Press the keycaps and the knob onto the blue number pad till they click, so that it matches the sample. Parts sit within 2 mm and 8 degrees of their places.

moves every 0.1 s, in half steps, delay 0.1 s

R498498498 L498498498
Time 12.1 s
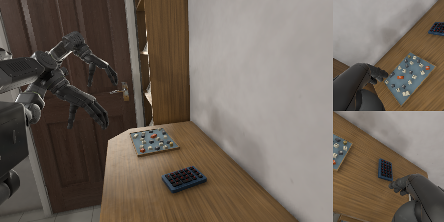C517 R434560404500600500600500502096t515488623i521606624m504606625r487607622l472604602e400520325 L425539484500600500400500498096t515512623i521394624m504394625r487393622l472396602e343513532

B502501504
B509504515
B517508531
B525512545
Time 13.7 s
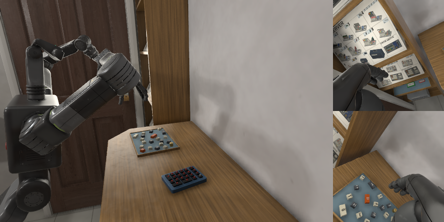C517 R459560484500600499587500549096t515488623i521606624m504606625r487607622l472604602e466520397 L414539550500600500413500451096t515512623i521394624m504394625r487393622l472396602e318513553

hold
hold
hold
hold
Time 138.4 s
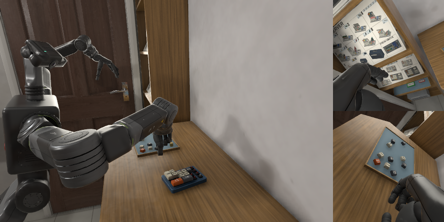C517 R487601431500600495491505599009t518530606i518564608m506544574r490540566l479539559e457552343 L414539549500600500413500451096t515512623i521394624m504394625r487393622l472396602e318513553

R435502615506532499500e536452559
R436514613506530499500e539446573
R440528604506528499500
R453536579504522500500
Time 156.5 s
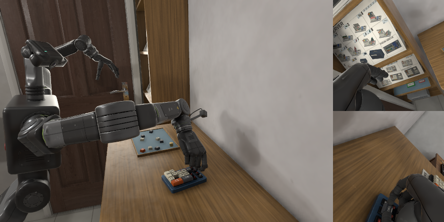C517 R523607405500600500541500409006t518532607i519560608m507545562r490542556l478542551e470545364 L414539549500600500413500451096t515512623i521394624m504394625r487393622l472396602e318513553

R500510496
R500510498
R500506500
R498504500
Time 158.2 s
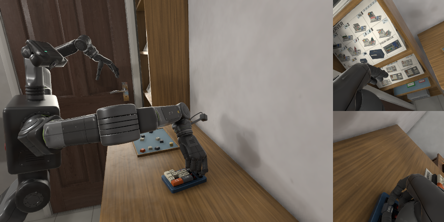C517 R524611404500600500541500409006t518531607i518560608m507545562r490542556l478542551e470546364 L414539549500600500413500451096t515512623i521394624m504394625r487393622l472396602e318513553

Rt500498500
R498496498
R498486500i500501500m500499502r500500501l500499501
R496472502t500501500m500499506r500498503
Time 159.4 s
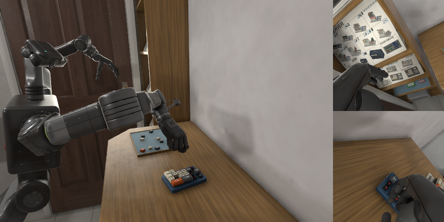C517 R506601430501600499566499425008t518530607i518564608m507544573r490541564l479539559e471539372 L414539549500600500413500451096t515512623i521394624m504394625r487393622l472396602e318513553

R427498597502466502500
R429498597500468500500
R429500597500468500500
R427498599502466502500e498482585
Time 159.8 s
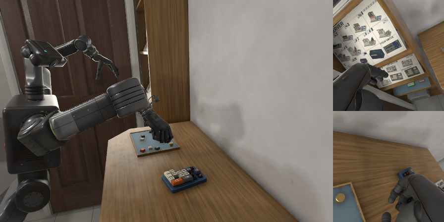C517 R490601451501600499582499443008t518530607i518564608m507544574r490541566l479539560e473535387 L414539549500600500413500451096t515512623i521394624m504394625r487393622l472396602e318513553

R429498597502466502500
R429500597500466500500
R431514593500468500500
R434526589502470502500
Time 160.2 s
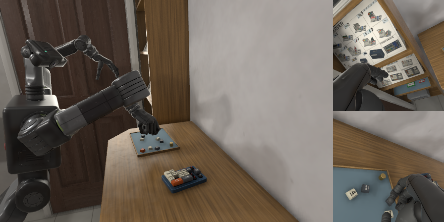C517 R473602475501600499595499469008t518530607i518564608m507544574r490541566l479539560e472533411 L414539549500600500413500451096t515512623i521394624m504394625r487393622l472396602e318513553

R450534567502476502500e489514569
R470532541502484500500
R486526517
R494516503
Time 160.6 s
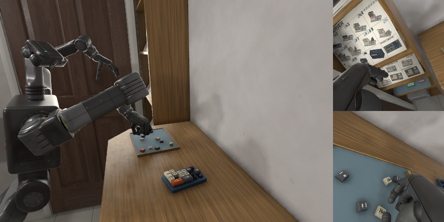C517 R466609486500600499598500481008t518530607i518564608m507544574r490541566l479539560e470535421 L414539550500600500413500451096t515512623i521394624m504394625r487393622l472396602e318513553

R500506496
hold
hold
hold
R500508498
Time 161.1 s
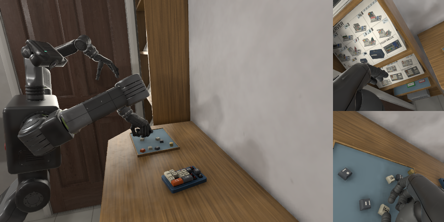C517 R465610486500600500598500481008t518530607i518564608m507544574r490541566l479539560e470537422 L414539549500600500413500451096t515512623i521394624m504394625r487393622l472396602e318513553

R500516496
R500516496
R500508498
hold
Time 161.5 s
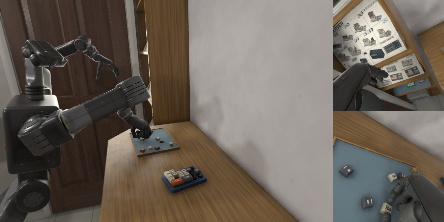C517 R465613486500600500598500481008t518530607i518564608m507544574r490541566l479539560e471538423 L414539549500600500413500451096t515512623i521394624m504394625r487393622l472396602e318513553

R498500498
Rt500503499i500497499
Rt500505500i500494500
hold
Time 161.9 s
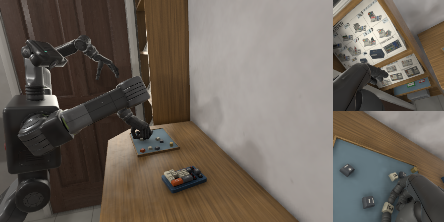C517 R465614486500600500598500481005t518532607i518561608m507544574r490541566l479539560e471539423 L414539549500600500413500451096t515512623i521394624m504394625r487393622l472396602e318513553

Rt500501500i500499500
Rt500502497i501496497r500500499l500500499
Rt501506495i502493495m500500497r500500497l501500497
Rt501509494i502490494
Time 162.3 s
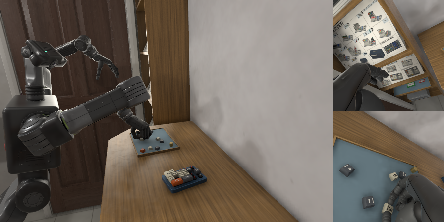C517 R465614486500600500598500481005t518532606i518561608m507544573r490541565l479539559e471539423 L414539549500600500413500451096t515512623i521394624m504394625r487393622l472396602e318513553

Rt501510495m500500497r500500497
Rm500500497r500500497l501500497
Rt500511495m500500497
Rm500500497r500500497
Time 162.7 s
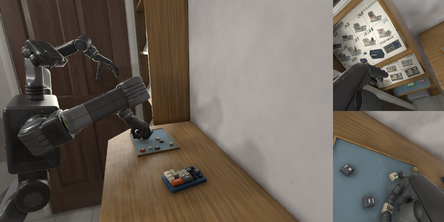C517 R465614486500600500598500481005t518532606i518561608m507544569r491540561l479539556e471539423 L414539549500600500413500451096t515512623i521394624m504394625r487393622l472396602e318513553

R500496498m500500497r499500497l500500498
R500486498
R501472494500498500500t501511495m500500497r500501498l500500498
R506462481500488500500
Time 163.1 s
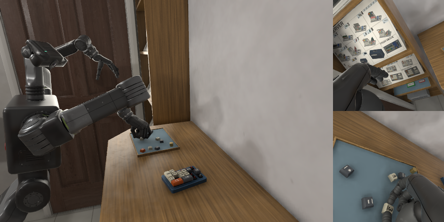C517 R465612486500600500598500481005t517532607i518561608m507544566r490540558l479539553e471538423 L414539549500600500413500451096t515512623i521394624m504394625r487393622l472396602e318513553

R515456462500476500500
R530454433500456500500m500501498r499501499l500501499e513472380
R541456406500436500500e510486328
R546472391500426500500e501516295
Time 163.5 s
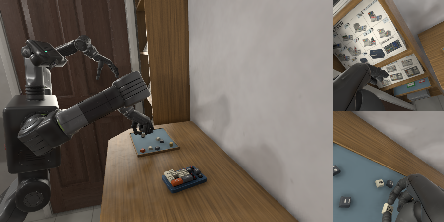C517 R471602473500600500599500513005t517532607i518561608m507545563r490542557l479540552e473533397 L414539550500600500413500451096t515512623i521394624m504394625r487393622l472396602e318513553

R546490391500426500500r500501499l500501499e482546293
R544498397500430500500e460558311
R541500406500434500500e444564335
R540498410500436500500
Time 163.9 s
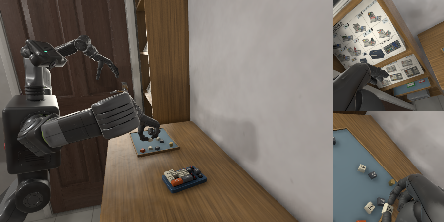C517 R480601453500600500583500556005t517532607i518561608m507545563r490542556l478541551e469541365 L414539549500600500413500451096t515512623i521394624m504394625r487393622l472396602e318513553

R538498412500438500500
R538500414500440500500
R538498416500440500500
R538498418498440500500
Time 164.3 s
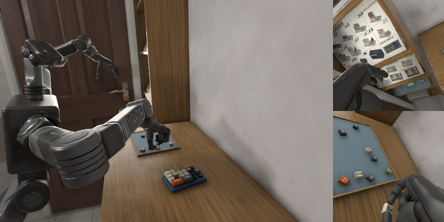C517 R488601435499600500550500587005t517532607i518561608m507545563r490542556l478541551e455554340 L414539549500600500413500451096t515512623i521394624m504394625r487393622l472396602e318513553

R538498414498438498500
R540498410500434498500
R541500406500432500500
R543500403500428500500
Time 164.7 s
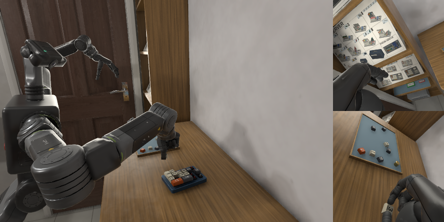C517 R498601413500600500500500600005t517532607i518561608m507545563r490542556l478541551e449561334 L414539549500600500413500451096t515512623i521394624m504394625r487393622l472396602e318513553

R541504408500430500500
R532516431498446500500e526488522
R518526458498466500500e518490516
R508522481498482500500e511496509
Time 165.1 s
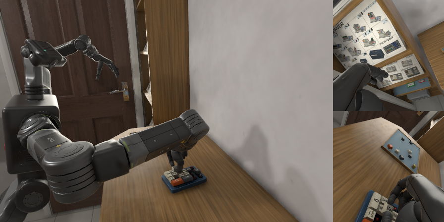C517 R505604398500600501462499592005t517532607i518561608m507545563r490542556l478541551e453559337 L414539549500600500413500451096t515512623i521394624m504394625r487393622l472396602e318513553

R501516494e504500504
R498506502
R498500502498500498500
hold
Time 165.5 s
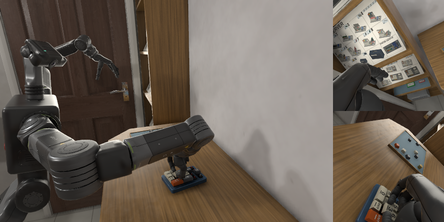C517 R506607397500600501459499591005t517532607i518561608m507545563r490542556l478541551e453559338 L414539549500600500413500451096t515512623i521394624m504394625r487393622l472396602e318513553

hold
hold
R498498502
R498498504
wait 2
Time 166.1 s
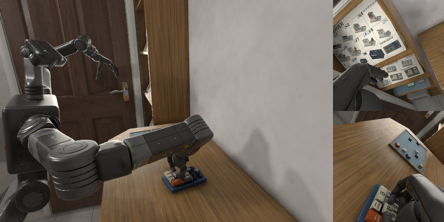C517 R506607397500600500459500591005t517532607i518561608m507545563r490542556l478541551e453559338 L414539549500600500413500451096t515512623i521394624m504394625r487393622l472396602e318513553

hold
R498502500498506502500
R498508498496510502500
R500508498
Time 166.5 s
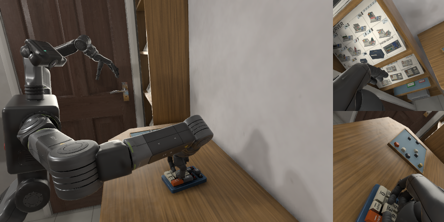C517 R505608397499600499463501593005t517532607i518561608m507545563r490542556l478541551e453559337 L414539549500600500413500451096t515512623i521394624m504394625r487393622l472396602e318513553

R500506498
R498502500t502511494i501490495r500501500l500501500
hold
hold
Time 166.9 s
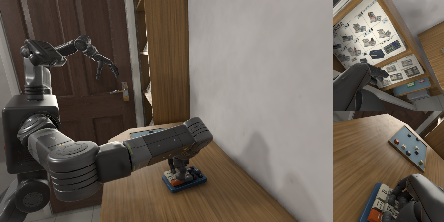C517 R505609396499600498463501593006t518532607i518561608m507545563r490543556l478542551e453560337 L414539549500600500413500451096t515512623i521394624m504394625r487393622l472396602e318513553

Rt501509496i502492497
Rt500503499i500497499
R498494500t500499500i500501500
R500490498t500498500
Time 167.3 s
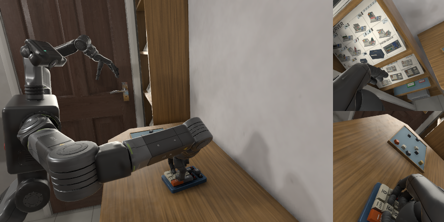C517 R505609396499600498463501593006t518532607i518560608m507545563r490543556l478542551e453560337 L414539549500600500413500451096t515512623i521394624m504394625r487393622l472396602e318513553

R511488487496500496500t500497500i500503499
R518492476489500493500t500499500i500503500m500499502r500499502l500499501
R512500481t499500500m500499506r500498504l501497503
R505506493m500500507r500497506l500499503
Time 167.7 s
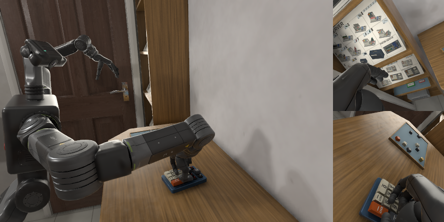C517 R508608393502600494463506593009t518530607i518563608m507544564r490543557l478541552e453559338 L414539549500600500413500451096t515512623i521394624m504394625r487393622l472396602e318513553

R500510500m500500506r500499504l501499505
R498510500m499500506
R498512500r500500502l500500503
R500516498i499501501r500500502l500500502
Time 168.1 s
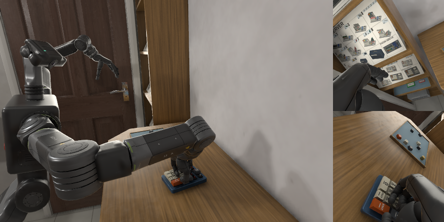C517 R508609393502600494463506593008t518530607i518563606m506544573r490541562l478540557e453559338 L414539549500600500413500451096t515512623i521394624m504394625r487393622l472396602e318513553

R500514498m500500501r500500502
Ri499502503r500500502
hold
Ri499503505l501499501
R500510496
R500498496i498504505
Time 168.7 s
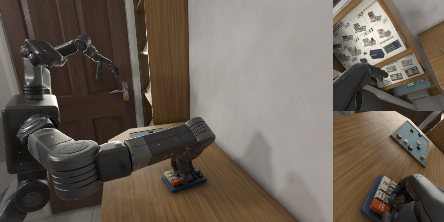C517 R508609393502600495463506593007t517530607i518562606m506544574r490541565l479539559e453560338 L414539549500600500413500451096t515512623i521394624m504394625r487393622l472396602e318513553

R498486498
R489476515498496498500i499504503
R477468536500490498500i499501501
R460464564502482500500i500499498e511482513 Le500502500
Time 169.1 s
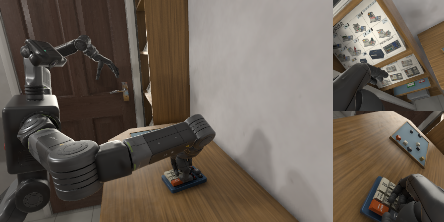C517 R508607394502600494462506592009t517530607i517566610m506544574r490540565l479539559e453559338 L414539549500600500413500451096t515512623i521394624m504394625r487393622l472396602e318513553

R444466590502476502500i501498497r500500501e518476520
R437478602502472502500e525478530
R436494605502472502500i500499499e529480535
R434500607504470502500e534482543
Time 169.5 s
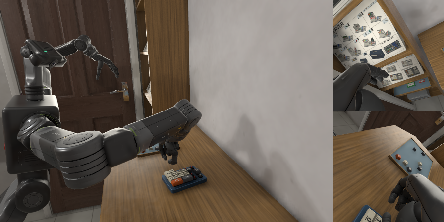C517 R496601414503600496445505583009t517530607i518564608m506544574r490540566l479539559e459554344 L414539549500600500413500451096t515512623i521394624m504394625r487393622l472396602e318513553

R434498607504470504500e539480555
R434498607504470504500e542480564
R434500607502470504500e543480572
R435514603502472502500e542486578
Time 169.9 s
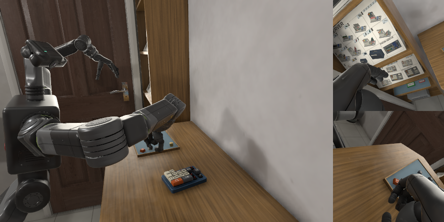C517 R481601437502600498428503569008t517530607i518564608m506544574r490540566l479539559e468549358 L414539549500600500413500451096t515512623i521394624m504394625r487393622l472396602e318513553

R439528596504474502500e538496583
R455536573504480502500e528502566
R472532547502486502500
R486526519
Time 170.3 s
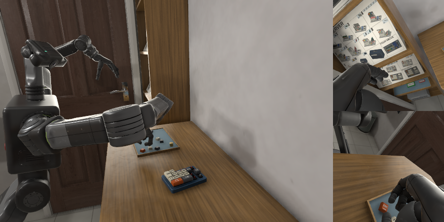C517 R471606454501600499417501556008t517530607i518564608m506544574r490540566l479539559e473549370 L414539549500600500413500451096t515512623i521394624m504394625r487393622l472396602e318513553

R496516504
R500508496
R500502496502500500500
hold
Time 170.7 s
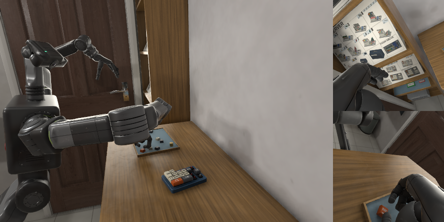C517 R469610457500600500416500554008t517530607i518564608m506544574r490540566l479539559e474550373 L414539549500600500413500451096t515512623i521394624m504394625r487393622l472396602e318513553

hold
hold
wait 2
R500498496
hold
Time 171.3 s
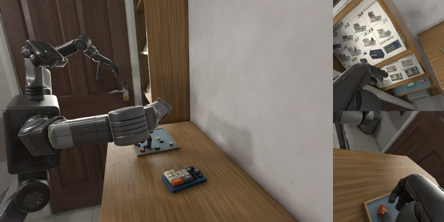C517 R469611457500600500416500554008t517530607i518564608m506544574r490540566l479539559e474550373 L414539549500600500413500451096t515512623i521394624m504394625r487393622l472396602e318513553

hold
hold
R498508500
R498518500
R498516498
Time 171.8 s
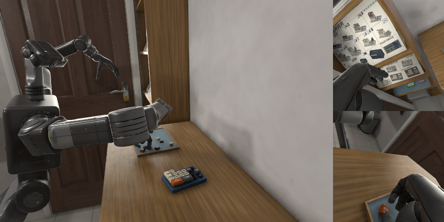C517 R469613456500600500416500554008t517530607i518564608m506544574r490540566l479539559e475551373 L414539549500600500413500451096t515512623i521394624m504394625r487393622l472396602e318513553

R500508498
R500502498
hold
Rt500502500i500497500
R498498500t500504500i501495500
Ri501495500
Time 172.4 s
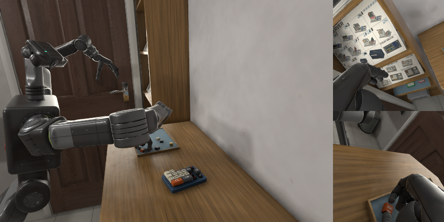C517 R469614456500600500416500554007t517531607i518563608m506544574r490540566l479539559e475552373 L414539549500600500413500451096t515512623i521394624m504394625r487393622l472396602e318513553

Rt500503500i501495500m500500501
Rt500500498i500498498
Rt501504496i501494496m500500498r500500498l500501498
Rt501509494i501491494m500500497r500500497l500500497
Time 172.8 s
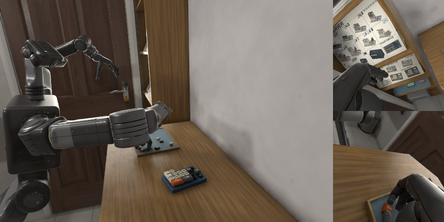C517 R469614456500600500416500554005t517532607i518560608m506544574r490540566l479539559e475552373 L414539549500600500413500451096t515512623i521394624m504394625r487393622l472396602e318513553

Rm500500497
Rt501511495i502490495m500500497r500500497l501500497
Rm500500497r500500497
Rm500500497l501501498
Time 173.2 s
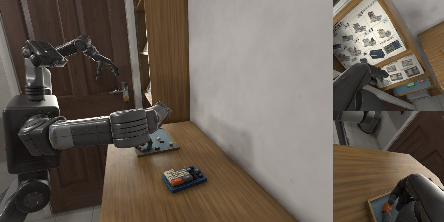C517 R469614456500600500416500554005t518532606i518560608m506544571r490540563l479539556e475552373 L414539549500600500413500451096t515512623i521394624m504394625r487393622l472396602e318513553

Rm500500497r500500497l500500498
hold
R500496498m500500497r500500497l500500498
R500486498
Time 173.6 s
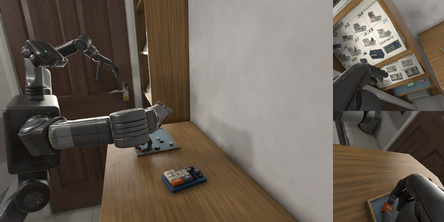C517 R469614456500600500416500554005t518532607i518560608m506544567r491540559l479539553e475552373 L414539549500600500413500451096t515512623i521394624m504394625r487393622l472396602e318513553

R500474498500502500500m500500497r499501498l500501499
R507462491500512500500
R518456480500524500500e485480469
R535452467500544500500m500501499r500501499l500501499e475482444
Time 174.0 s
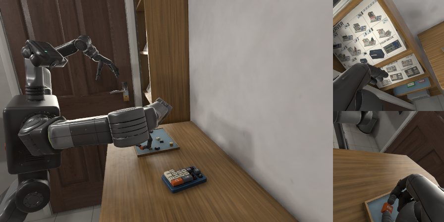C517 R471608455500600500419500559005t518532607i518560608m506544564r490541557l479540552e473549369 L414539549500600500413500451096t515512623i521394624m504394625r487393622l472396602e318513553

R548456455500562500500e463486427
R555472449500570500500
R559488446500574500500r500502499l500501500
R561498446500576500500
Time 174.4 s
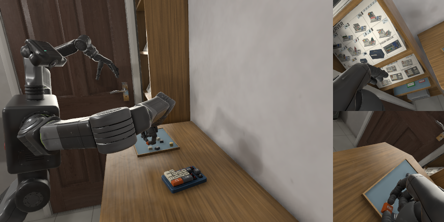C517 R480601447500600500448500585005t518532607i518560608m506545563r490542556l478541551e467548357 L414539549500600500413500451096t515512623i521394624m504394625r487393622l472396602e318513553

R561500446500574500500
R559498448500572498500
R561498448500574498500e464512457
R559498448500574500500e469510465
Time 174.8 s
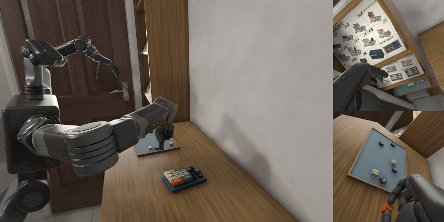C517 R493601436500600500501500600005t518532607i518560608m506545563r490543556l478542551e458552344 L414539549500600500413500451096t515512623i521394624m504394625r487393622l472396602e318513553

R559498448498576500500e475508474
R561496448498576500500e482510480
R561498448500574498500e489514487
R559500448498574498500
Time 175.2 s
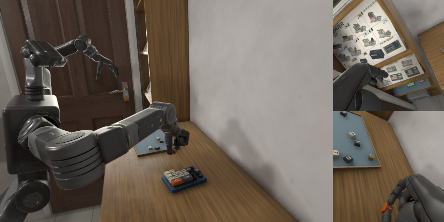C517 R508601423499600501560500580005t518532607i518560608m506545563r490543556l478542551e452555337 L414538549500600500413500451096t515512623i521394624m504394625r487393622l472396602e318513553

R556504452498568500500
R543514466498552498500
R526526477498534498500
R511524489498516500500
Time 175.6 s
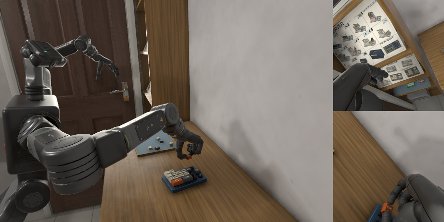C517 R518603414500600500587500549005t518532607i518560608m506545563r490543556l478542551e452556337 L414539549500600500413500451096t515512623i521394624m504394625r487393622l472396602e318513553

R504518496500506500500
hold
hold
R498498502
